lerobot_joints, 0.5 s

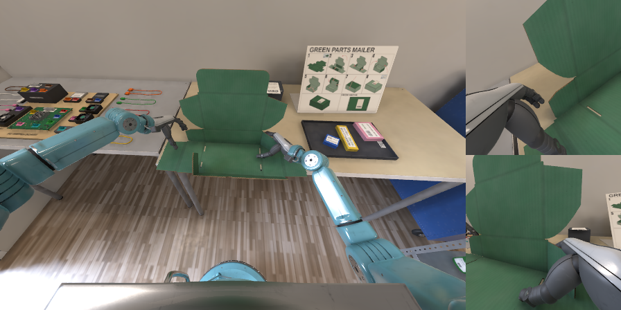R joints 24 17 -15 87 60 -37 6, 590 -115 821, 21 74 -64, 96 -2 29, 69, tips 25 6 124, 20 90 125, 4 89 125. L joints 68 48 -70 81 73 -37 25, 625 225 849, 1 -36 -93, -98 18 -8, 89, tips 15 5 125, 21 -98 125, 4 -98 125. Torso joints 269. Base. Head 0 52. Camera 158 0 1317, 62 0 -79, 0 -100 0
{"right_j1.pos": 24.3, "right_j2.pos": 17.0, "right_j3.pos": -14.7, "right_j4.pos": 87.4, "right_j5.pos": 60.4, "right_j6.pos": -37.1, "right_j7.pos": 5.9, "right_grip.pos": 72, "right_thumb_x.pos": 25.4, "right_thumb_y.pos": 5.5, "right_thumb_z.pos": 124.4, "right_index_x.pos": 20.2, "right_index_y.pos": 90.3, "right_index_z.pos": 125.2, "right_middle_x.pos": 3.9, "right_middle_y.pos": 89.2, "right_middle_z.pos": 125.4, "left_j1.pos": 68.1, "left_j2.pos": 47.6, "left_j3.pos": -70.2, "left_j4.pos": 80.9, "left_j5.pos": 73.1, "left_j6.pos": -37.1, "left_j7.pos": 25.4, "left_grip.pos": 92, "left_thumb_x.pos": 15.1, "left_thumb_y.pos": 5.4, "left_thumb_z.pos": 124.6, "left_index_x.pos": 20.8, "left_index_y.pos": -98.4, "left_index_z.pos": 125.0, "left_middle_x.pos": 4.3, "left_middle_y.pos": -98.1, "left_middle_z.pos": 125.0, "t1.pos": 268.8, "forward.pos": 0.0, "left.pos": 0.0, "turn_left.pos": 0.0, "pan.pos": 0.1, "tilt.pos": 51.8}

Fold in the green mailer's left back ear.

{"right_j1.pos": 23.8, "right_j2.pos": 16.9, "right_j3.pos": -14.9, "right_j4.pos": 87.0, "right_j5.pos": 60.6, "right_j6.pos": -35.9, "right_j7.pos": 4.2, "right_grip.pos": 69, "right_thumb_x.pos": 15.2, "right_thumb_y.pos": 6.1, "right_thumb_z.pos": 124.7, "right_index_x.pos": 21.2, "right_index_y.pos": 87.0, "right_index_z.pos": 125.8, "right_middle_x.pos": 3.9, "right_middle_y.pos": 89.1, "right_middle_z.pos": 125.5, "left_j1.pos": 66.6, "left_j2.pos": 50.0, "left_j3.pos": -71.7, "left_j4.pos": 91.6, "left_j5.pos": 71.6, "left_j6.pos": -38.2, "left_j7.pos": 23.5, "left_grip.pos": 93, "left_thumb_x.pos": 15.4, "left_thumb_y.pos": 5.5, "left_thumb_z.pos": 124.6, "left_index_x.pos": 20.8, "left_index_y.pos": -98.6, "left_index_z.pos": 125.0, "left_middle_x.pos": 4.3, "left_middle_y.pos": -98.3, "left_middle_z.pos": 125.0, "t1.pos": 268.2, "forward.pos": 0.0, "left.pos": 0.1, "turn_left.pos": 0.0, "pan.pos": 0.1, "tilt.pos": 51.8}
